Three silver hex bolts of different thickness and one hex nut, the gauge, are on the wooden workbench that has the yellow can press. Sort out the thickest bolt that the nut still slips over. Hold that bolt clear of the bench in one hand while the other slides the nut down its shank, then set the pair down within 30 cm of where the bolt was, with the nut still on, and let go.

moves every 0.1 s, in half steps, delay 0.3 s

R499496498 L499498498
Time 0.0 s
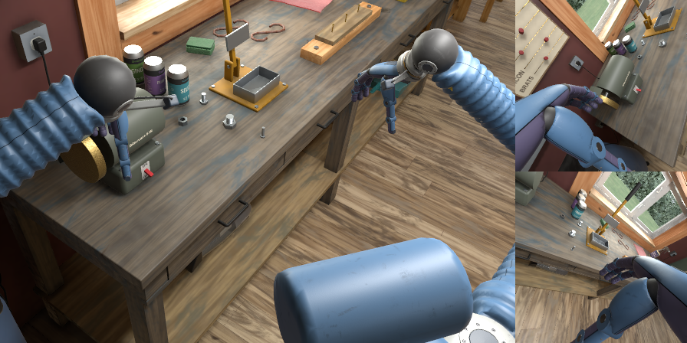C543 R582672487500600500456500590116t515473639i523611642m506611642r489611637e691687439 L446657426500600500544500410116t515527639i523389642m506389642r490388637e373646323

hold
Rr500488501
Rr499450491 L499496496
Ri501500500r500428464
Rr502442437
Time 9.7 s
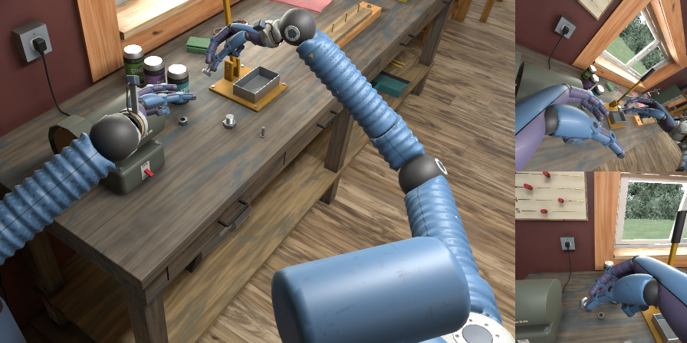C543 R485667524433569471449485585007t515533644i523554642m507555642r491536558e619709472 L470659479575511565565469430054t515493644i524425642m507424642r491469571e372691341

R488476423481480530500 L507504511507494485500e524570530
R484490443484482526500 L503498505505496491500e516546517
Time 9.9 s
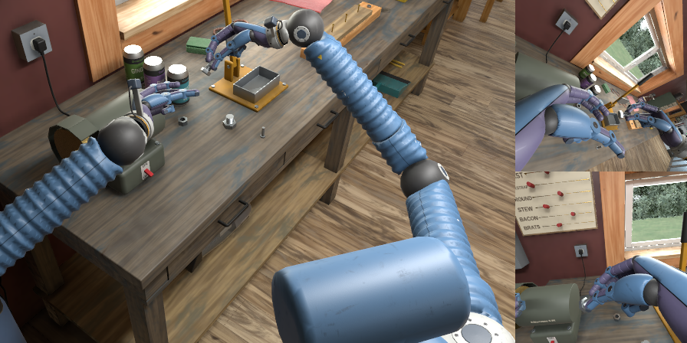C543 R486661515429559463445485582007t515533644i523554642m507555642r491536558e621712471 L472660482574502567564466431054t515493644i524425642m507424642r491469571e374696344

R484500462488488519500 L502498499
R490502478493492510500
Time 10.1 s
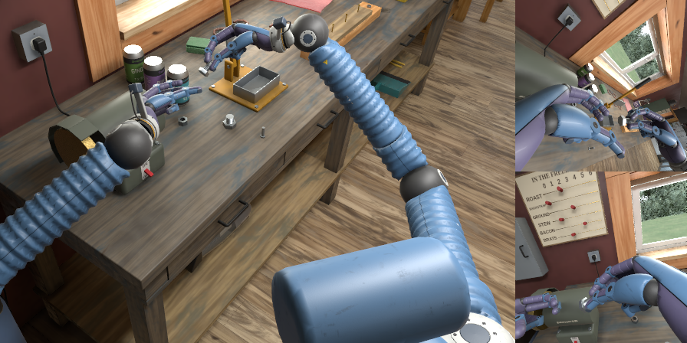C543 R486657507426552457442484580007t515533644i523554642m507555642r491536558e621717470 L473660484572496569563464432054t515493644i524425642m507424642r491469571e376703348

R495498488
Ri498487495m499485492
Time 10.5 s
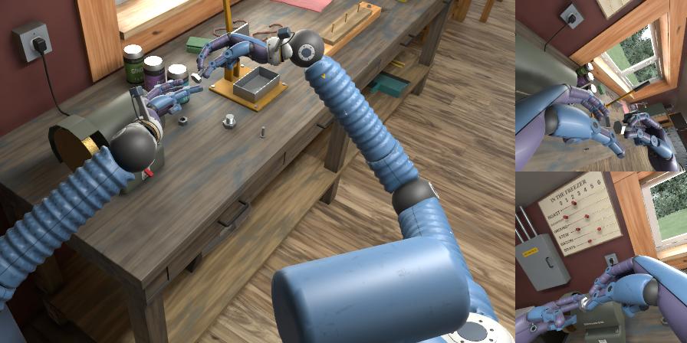C543 R483655496425534444436482575007t515533644i523554642m507555642r491536558e618726468 L473660485570491570563462432054t515493644i524425642m507424642r491469571e378708350

hold
hold
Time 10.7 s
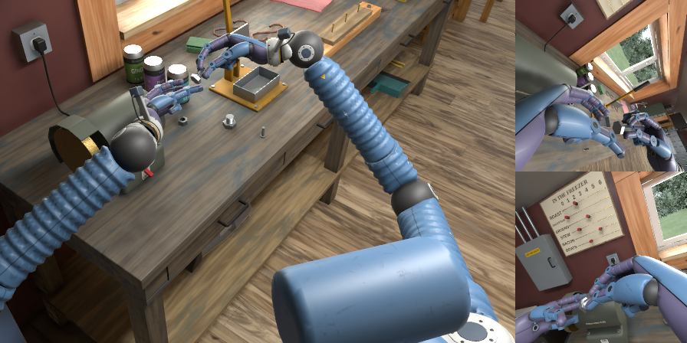C543 R483655496425534443436482574007t515533644i523554642m507555642r491536558e618726468 L473660485570491570563462432054t515493644i524425642m507424642r491469571e378708350

R499496496 L499496498
R495498494 L497496495
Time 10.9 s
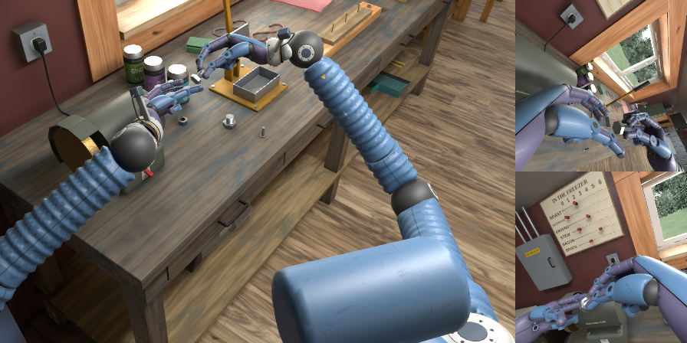C543 R483655496425534443436482574007t515533644i523554642m507555642r491536558e618726468 L473660485570491570563462432054t515493644i524425642m507424642r491469571e378708350

L497496495
Rt503526496i498489495
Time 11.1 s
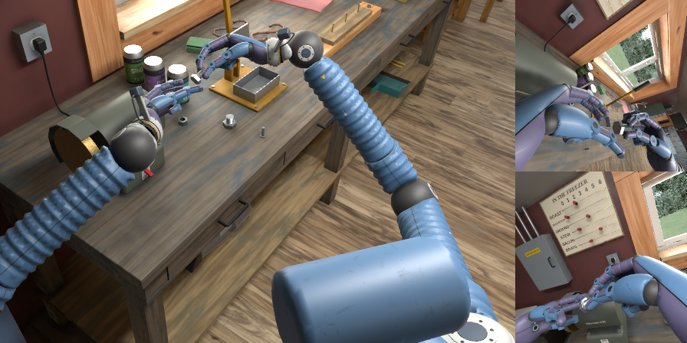C543 R482655496425534443436482574007t515533644i523554642m507555642r491536558e618726468 L473660485570491570563462432054t515493644i524425642m507424642r491469571e378708350

hold
hold
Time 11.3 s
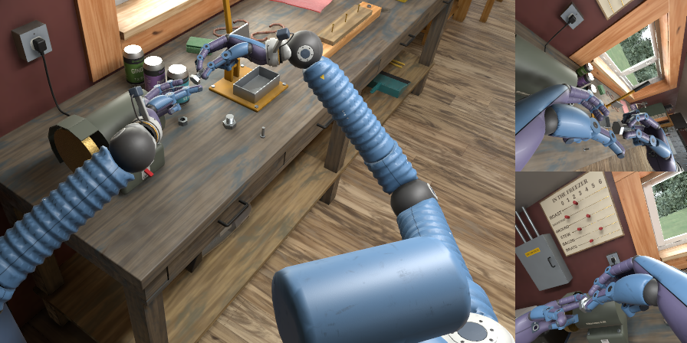C543 R482655495425534443436482574007t515533644i523554642m507555642r491536558e618726468 L473660485570491570563462432054t515493644i524425642m507424642r491469571e377708350

R497498491 Lt500498500i500502500m500502500
R494500486499502502500t503525497i498490496 Lt500495500i500505500m500505500
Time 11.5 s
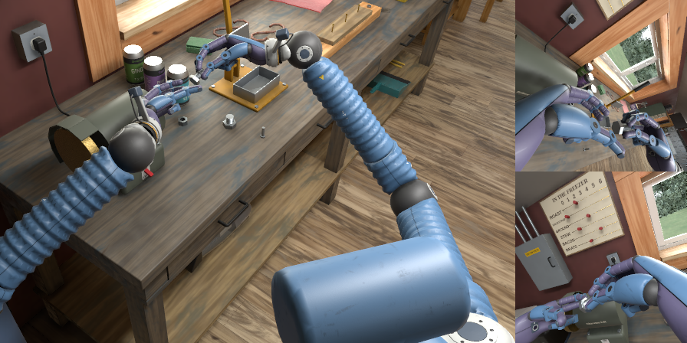C543 R482655495425534443436482574007t515533644i524553642m507555642r491536558e617726468 L473660485570491570563462432054t515493644i524425642m507424642r491469571e377708350

R491502481
R491504481 Lt500495500i500505500m500505500
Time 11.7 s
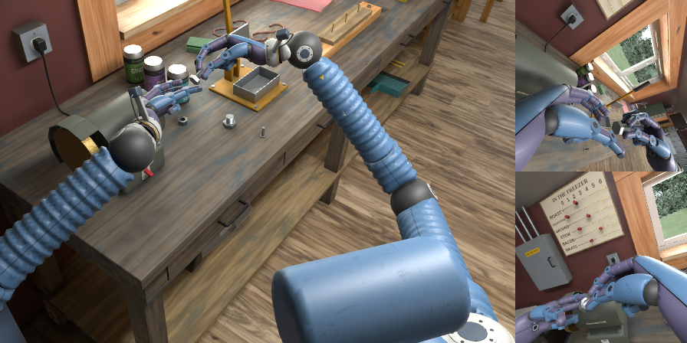C543 R482655495425534443436482574007t515533644i524553641m507555642r491536558e617726468 L473660485570491570563462432054t515493644i524425642m507424642r491469571e377708350

R491502483 Lt500495500i500504500m500505500
R491502487 Lt500495500i500504500m500505500
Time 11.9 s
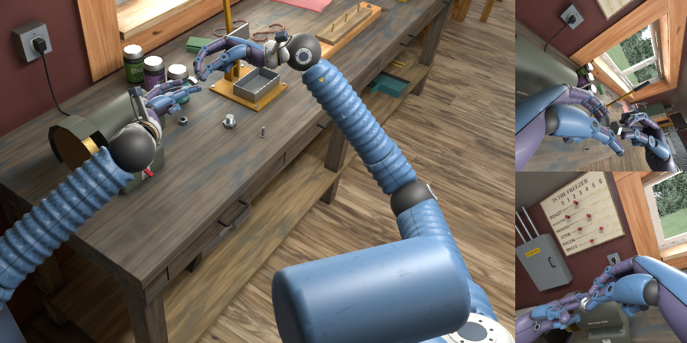C543 R481656494424533444436482575007t516533644i524553642m507555642r491536558e618727468 L473660485570491570563462432046t515489644i524428642m507428642r491469571e377708350

R495500490 Lt500495500i500504500m500505500
Rt503526496m498485492 Lt499495500i500504500m500505500
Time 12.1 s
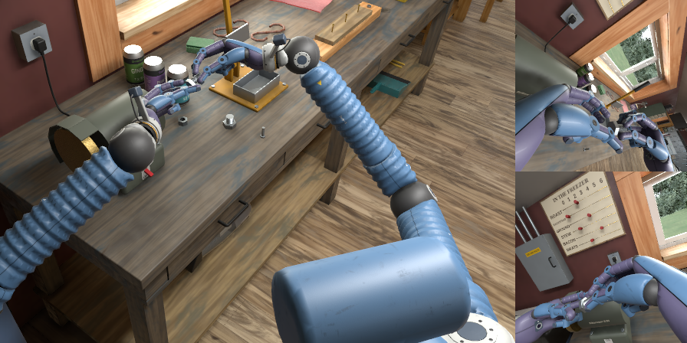C543 R480656492424533444436482575006t516533644i525553642m507555642r491536558e618727468 L473660485570491570563462432040t515486644i524431642m507431642r491469571e377708350

Lt499495500i500504500m500505500
Lt500495500i500504500m500505500
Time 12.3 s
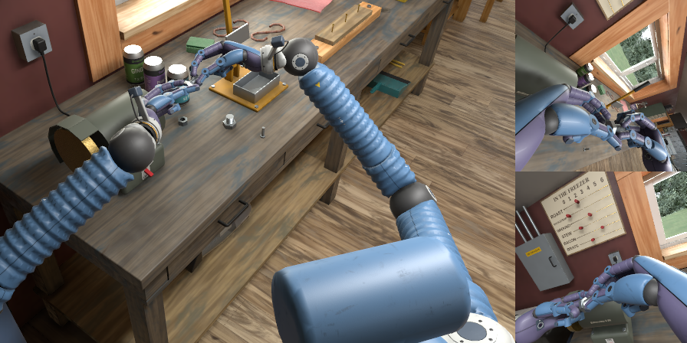C543 R479657491424533444436482575006t516533644i525553642m507555642r491536558e617728468 L473660485570491570563462432033t515482644i524433642m507434642r491469571e377708350

Lt500499500i500501500m500501500
Rt500520498i497492497m501489495 Lt501489500i499505498m500504498r500500498
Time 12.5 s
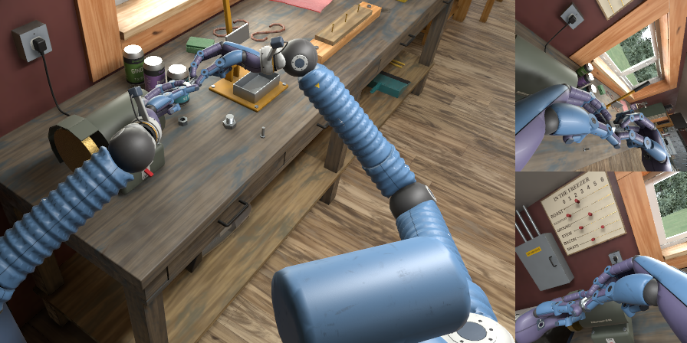C543 R479657491424533444436482575006t516533644i525553642m506555642r491536558e617728468 L473660485570491570563462432028t515479644i524436642m507437642r491469571e377708350

Rt500517498i497493497m501490495 Lt501478499i498510496m499508495r500500496
Rt499515498i498494497 Lt501471498i498514495m499512494
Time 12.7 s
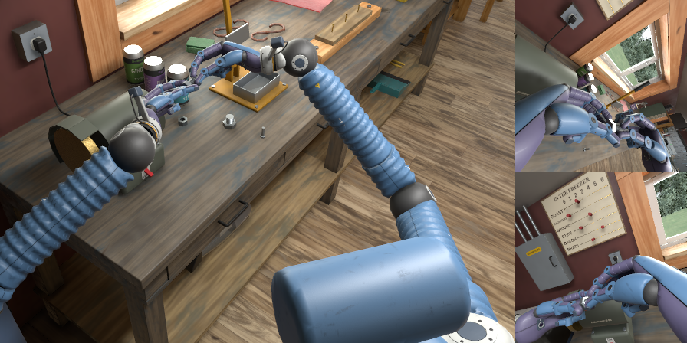C543 R479657491424533444436482575004t518535644i525552641m505554641r491536558e617728468 L473660485570491570563462432025t515478644i524437643m507439642r491469571e377708350

Rt500518498i498492497m500487494 Lr500500496
Rt500520497i498491496m500487493 Lt502471498i498516495m500514495r500499496
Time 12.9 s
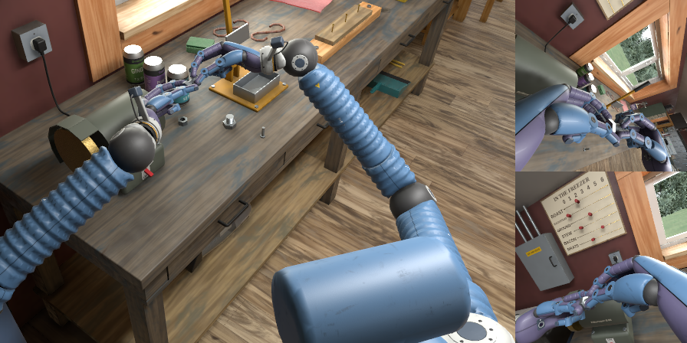C543 R479657491424533444436482575004t518535644i524552641m505555641r491536558e617728468 L473660485570491570563462432024t515477644i524437642m507439642r491469570e377708350

Rt499521497 Lm500514494
Rt500510499i499496498m500493497 Lm500515494r500499497
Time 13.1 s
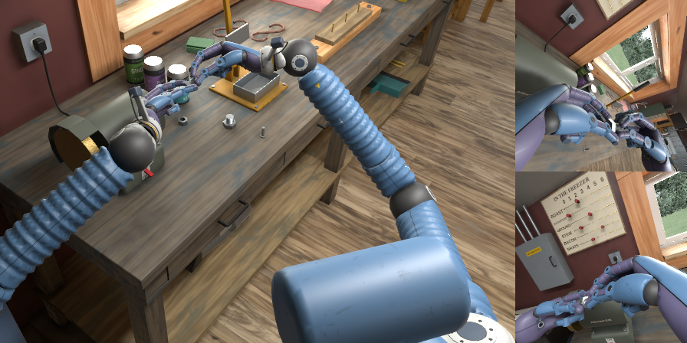C543 R479657491424533444436482575005t517534644i524553641m505555642r491536558e617728468 L473660485570491570563462432021t514474645i524437642m506439642r491469567e377708350

Rt500499500i500501500m501500500 Lr500499497
R501496498m500501500
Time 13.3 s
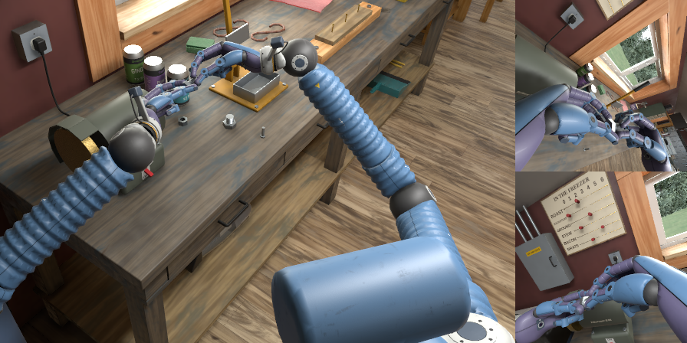C543 R479657491424533444436482575004t517535644i524553641m505555641r491536558e617728468 L473660485570491570563462432020t514473645i524437642m506439642r491468564e377708350

R502496499t500499500i500501500 Lr500499497
R506494506t500499500m500501500
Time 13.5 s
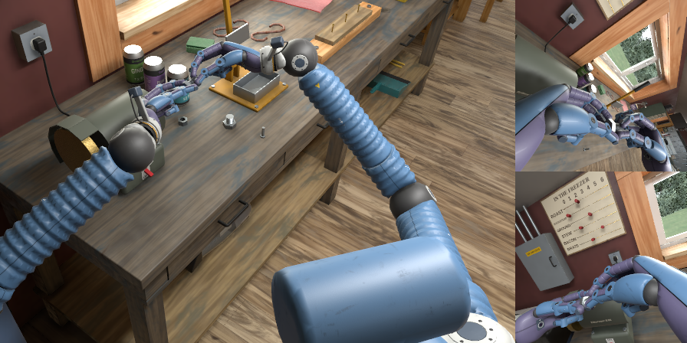C543 R479657491424533444436482575005t517534644i525553641m505555642r491536558e617728468 L473660485570491570563462432020t514473645i524437642m506439642r491467562e377708349

R513492521t500499500i500501500 Li497516494r500499498
R517496541503502497500t500495501i499505500m500504500r500500501 Lr499498499
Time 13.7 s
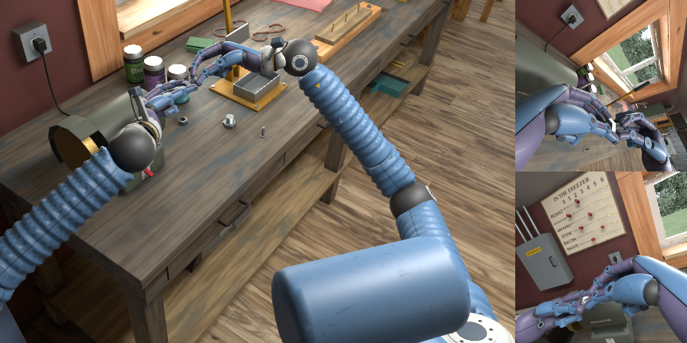C543 R479657491424533444436482575007t517533644i525554642m505556642r491536558e617728468 L473660485570491571563462432020t514473645i524437642m506439642r491467561e377708349

R514508563507502490500t498488500i499510500m501508499r500498505
R506522577512502481500t498484500i499511501m501511500r500498506
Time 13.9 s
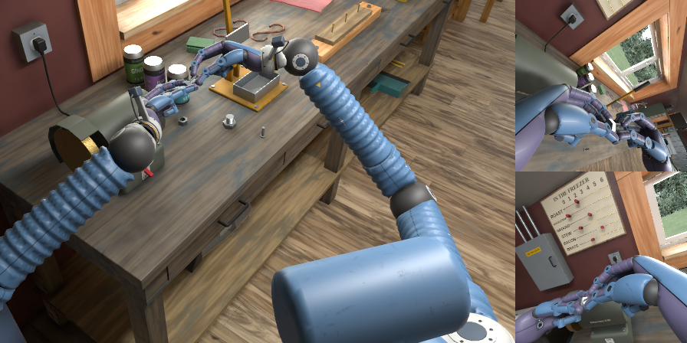C543 R480657492424533444436482575009t518532644i525555642m505557642r491536558e618728468 L473660485570491571563462432020t514473645i524437642m506439642r491466559e377708350

R495536578516504474500t498486499i500511500m501511500r500498507
R485548575519506470500t499489499i500510500m500511500r500498506
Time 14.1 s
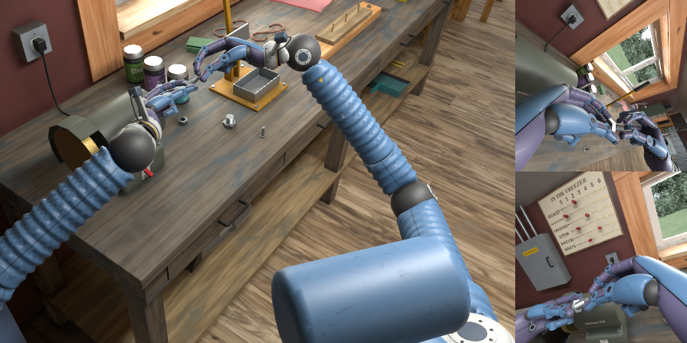C543 R482657497424535445437482575015t517529645i524558642m505559642r491536559e618727468 L473660485570491571563462432020t514473645i524437642m506439642r491465558e377708350

R480554571522506469500t500490499i500510500m500510500r500498505
R476556566521506467500t500492499i500508500m500508500r500498503
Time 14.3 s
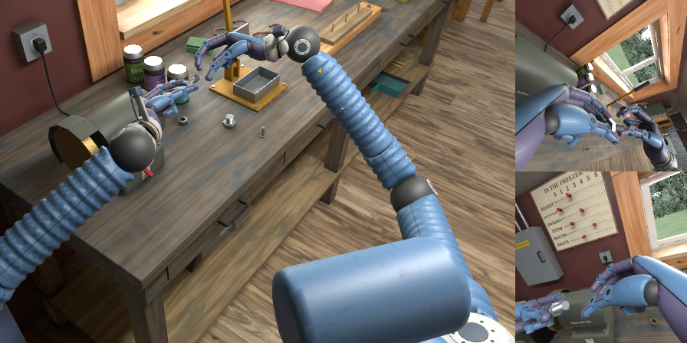C543 R482661506427543447436484575034t516518645i524566642m506567642r491534564e617723469 L473660485570491571563462432020t514473645i524437642m506439642r490464558e377708350

R473560563521506467500i500504500m500503500r500499502
R471562560521506467500
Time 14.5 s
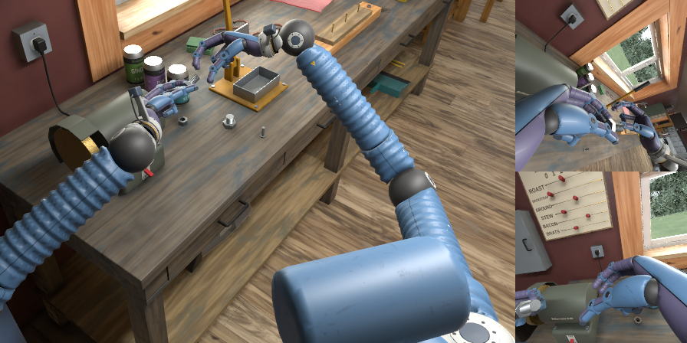C543 R480667515432555452435485575047t515511644i524572642m506574642r491533568e615719470 L473660485570491571563462432020t514473645i524437642m506439642r490464558e377708350

R470566558523506467500m500499500
R469566555523504467500
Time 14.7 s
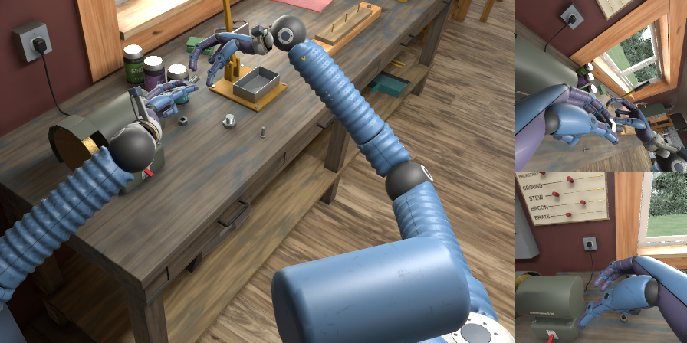C543 R479673520436563456435487575056t515507644i524577642m506579642r491532569e612714471 L473660485570491571563462432020t514473645i524437642m506439642r490464558e377708350

R465568552523504467500e439478502
R466570550521506467500
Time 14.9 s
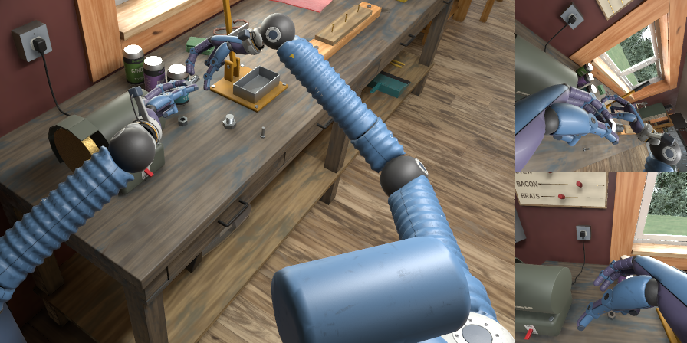C543 R475682529446576463435490575058t515506644i524578642m506579642r491531570e608710472 L473660485570491571563462432020t514473645i524437642m506439642r490464558e377708350

R465574548520506468500 Lt504472496r500500499
R467576546522506469500
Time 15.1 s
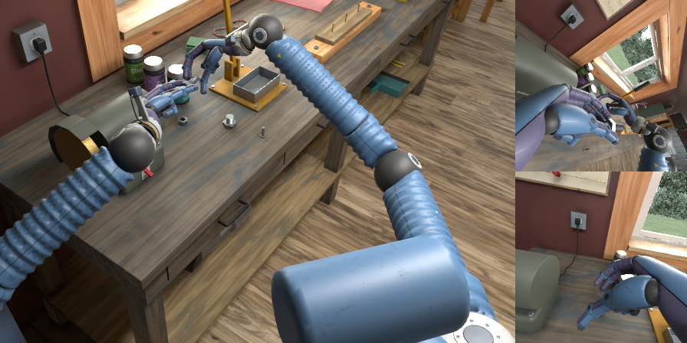C543 R472690536455584470435492575058t515506644i524578642m506579642r491531570e603707473 L473660485570491571563462432020t514473645i524437642m506439642r490464558e377708350

R468580543523506467500
R471574533523504467500
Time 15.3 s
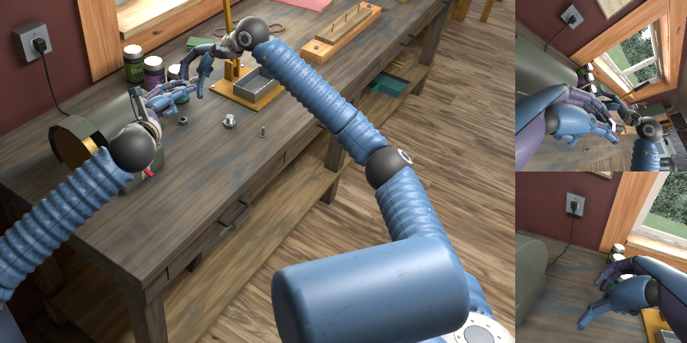C543 R469699542465591476435495576058t515506644i524578642m506579642r491531570e597704473 L473660485570491571563462432020t514473645i524437642m506439642r490464558e377708350

R474564523522504469500
R481548513519504472500
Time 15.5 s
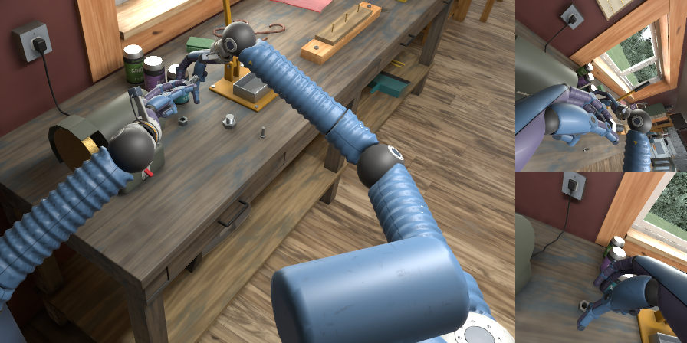C543 R466708547475596484436497577058t515506644i524578642m506579642r491531570e592702473 L473660485570491571563462432020t515474645i524437642m506440642r490464557e377708350

R491532503515504479500
R498518499510502488500
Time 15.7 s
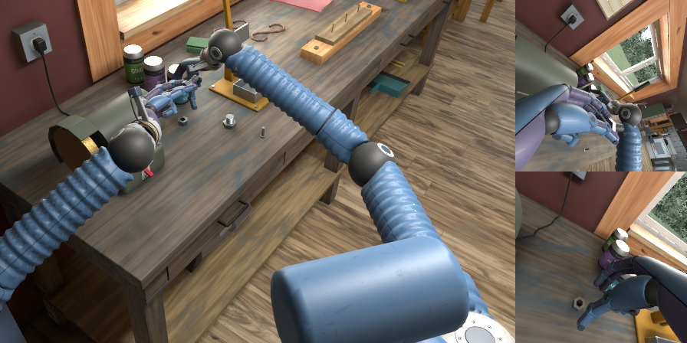C543 R464716551487599491437499577058t515506644i524578642m506579642r491531570e586700472 L472660485570491571563462432020t515474645i524437642m506440642r490464557e377708350

hold
Lt502472497
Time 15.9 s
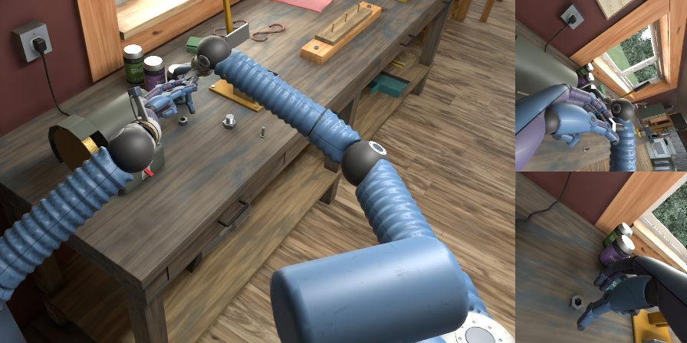C543 R462721553496600497438500578058t515506644i524578642m506579642r491531570e581699472 L472660485570490570563462432020t515474645i524437642m506440642r490464557e377708350

hold
hold
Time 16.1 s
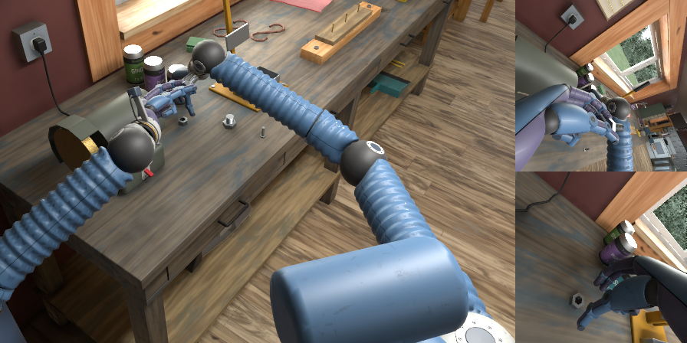C543 R462722553499600500438500579058t515506644i524578642m506579642r491531570e580699472 L472660484570490570563462432020t515474645i524437642m506440642r490464557e377708350

hold
hold
R504498499
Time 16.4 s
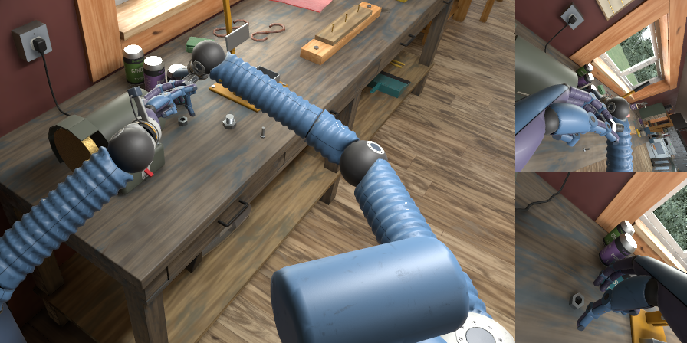C543 R462723553500600501438499579058t515506644i524578642m506579642r491531570e580699472 L472660484570490571563462432020t515474644i524437642m506440642r490464557e377708349

hold
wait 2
R497512497t500502500i500499500m500499500
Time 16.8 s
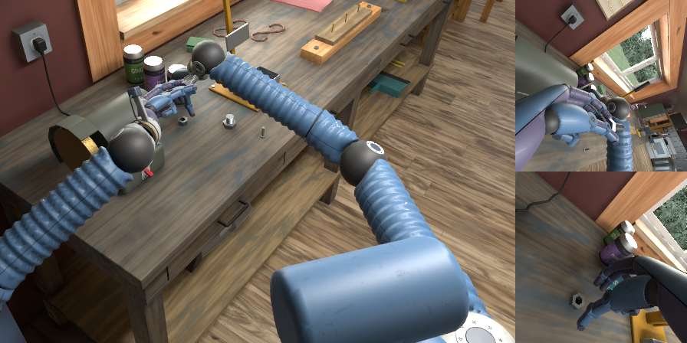C543 R462723553500600501438499579058t515506644i524578642m506579642r491531570e580699472 L472660484570490570563462432020t515474644i524437642m506440642r490464557e377708349

R493530496498502499500t500505500i500495500m500495500
R490542497
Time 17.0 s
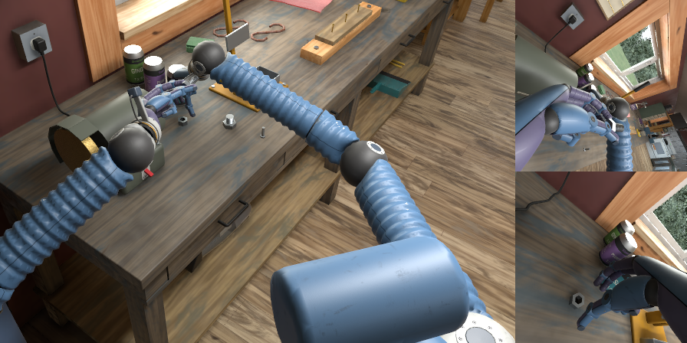C543 R463723553500600501438499579058t515506644i524578642m506579642r491531570e580699472 L472660485570491570563462432020t515474644i524437642m506440642r490464557e377708349

R490540497t500505500i500495500m500495500
R494532498t499505500i500495500m500496500e481526494
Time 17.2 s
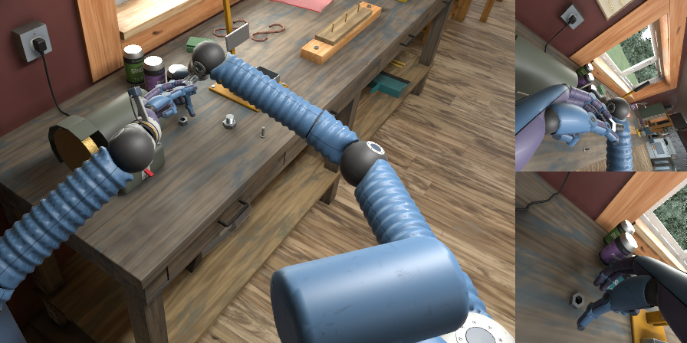C543 R462724553500600501438499579057t515506644i524578642m506578642r491531570e580699472 L472660484570490570563462432020t515474644i524437642m506440642r490464557e377708350

R499522498t499505500i500495500m500496500
R502514499t500505500i500495500m500496500
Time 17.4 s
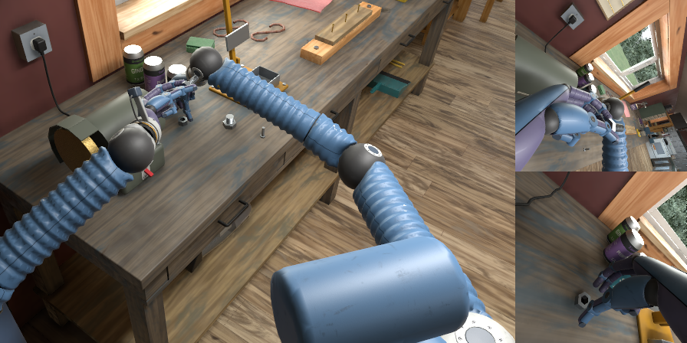C543 R461729553500600500439500579048t515511644i524574642m506575642r491531570e579701471 L472660485570491570563462432020t515474644i524437642m506440642r490464557e377708350

R502506499t500505500i500496500m500496500
R502500499t500505500i500496500m500496500
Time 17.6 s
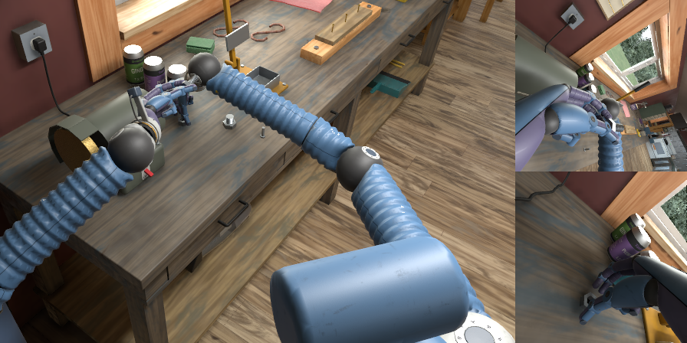C543 R460732553500600500439500579044t515514644i524572642m506573642r491531570e578704471 L472660485570491570563462432020t515474644i524437642m506440642r490464557e377708350

Rt500505500i500496500m500496500
Rt500499500i500501500m500496500
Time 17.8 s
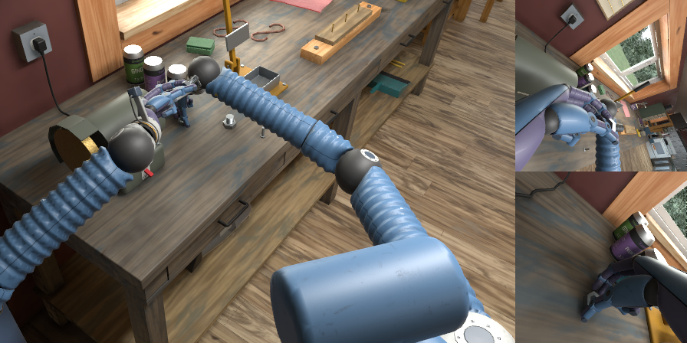C543 R460735553500600500439500579036t515518644i524568642m506569642r491531570e578705471 L472660484570490570563462432020t515474644i524437642m506440642r490464557e377708349

Rt500501500i500499500m501500500
Rt501512500i499494498m500497498r500500498
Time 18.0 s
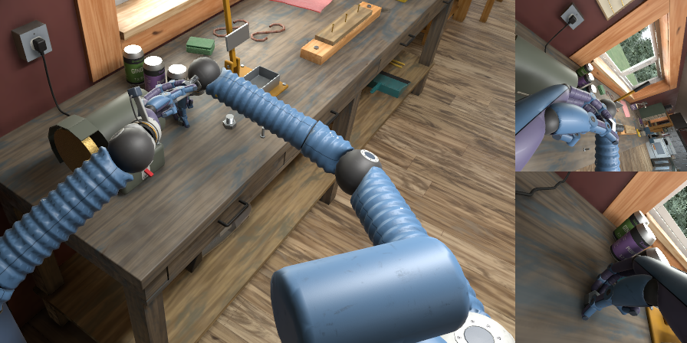C543 R460735553500600500439500579031t515520644i524566642m506567642r491531570e578705471 L472660484570490570563462432020t515474644i524437642m506440642r490464557e377708349

Rt501524499i498489497m500492496r500500496
Rt502531498i498486496m499487495
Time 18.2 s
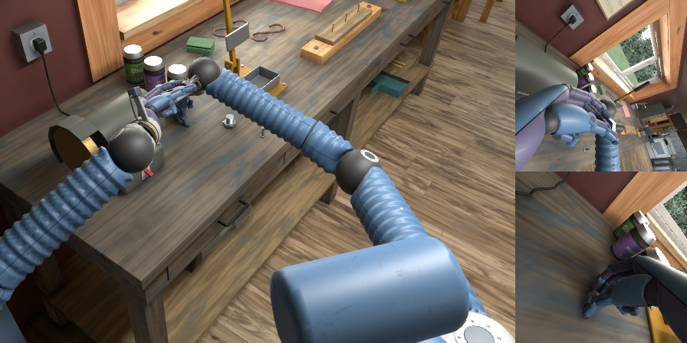C543 R460735553500600500439500579029t515521644i524565642m506565642r491531570e578705471 L472660484570490570563462432020t515474644i524437642m506440642r490464557e377708349

Ri498486495r500501496
Rt502529498i498484495m500486495r500501496
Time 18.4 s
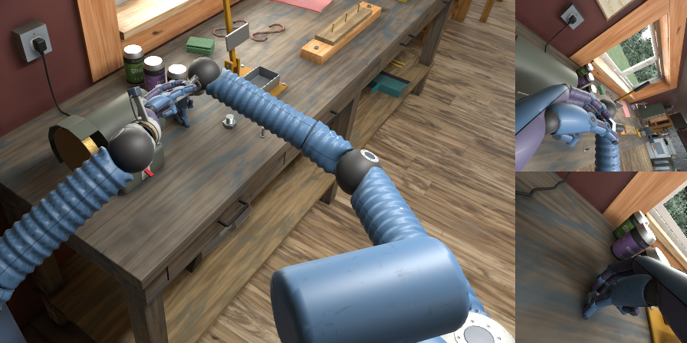C543 R460735553500600500439500579028t515522644i524565642m506565642r491531570e578705471 L472660484570490570563462432020t515474644i524437642m506440642r490464557e377708349

R502488499
R505470497r500501497
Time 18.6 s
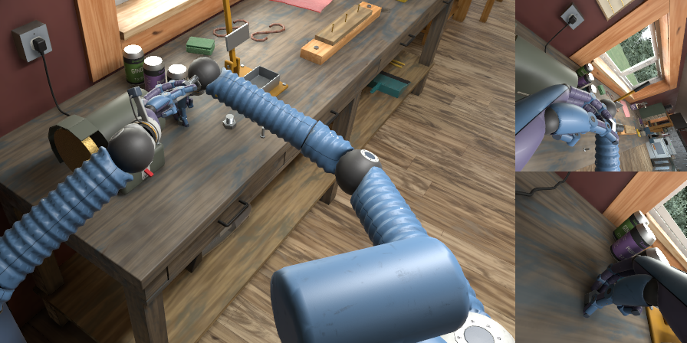C543 R460735553500600500439500579025t514525645i524565642m506565641r491531567e578705471 L472660484570490570563462432020t515474644i524437642m506440642r490464557e377708349

R509444490497498503500t502524497i498485495m499487495r500501497 L502496499
R520418483493498508500t502518498i498488496m499489496r500501497
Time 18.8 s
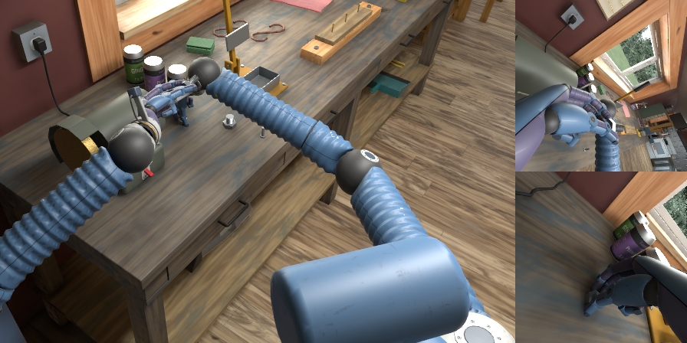C543 R460735553500600500439500579024t514526645i524565642m506565642r491532564e578705471 L472660484570490570563462432020t515474644i524437642m506440642r490464557e377708349

R528404475487496517500r500501497
R535400469480492525500t503519499r500501498
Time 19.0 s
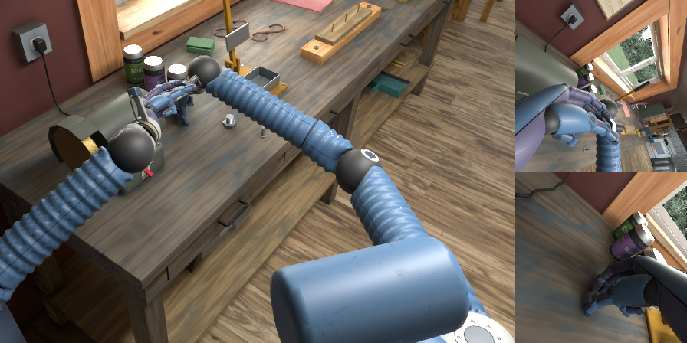C543 R460733553500600500439500579024t514526645i524565642m506565642r491533562e579704471 L472660485570491570563462432020t515474644i524437642m506440642r490464557e377708349

R540400466475492528500t503522499r500502498e539502503 Lt501472497
R543402463474492530500t502525499i498487496m500488496e536508505
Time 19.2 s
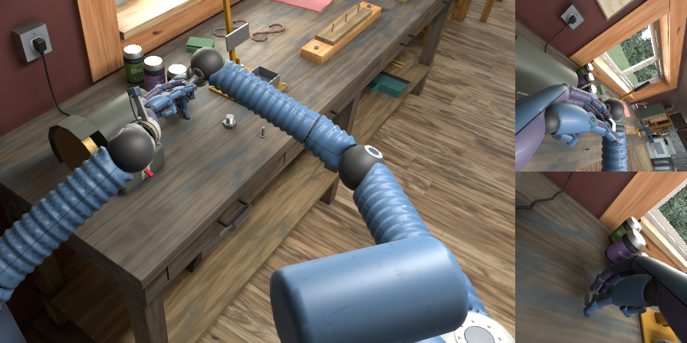C543 R461728552499600498438500579025t514525645i524564642m506565642r491533561e581701472 L472660485570490570563462432020t515474644i524437642m506440642r490464557e377708350

R542404458474490530500t502528498i498485495m500487495
R543404457474490530500t502529497
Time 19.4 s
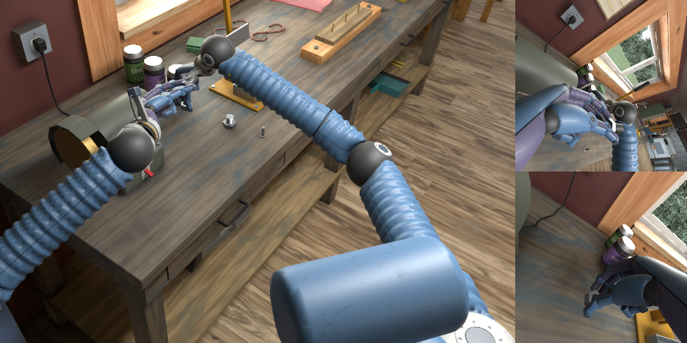C543 R464715547489599491436500577025t514525644i524564642m506565642r491534559e586700473 L472660484570490570563462432020t515474644i524437642m506440642r490464557e377708349

R542406452474492530500i497485495m500485494
R542410450474492532500
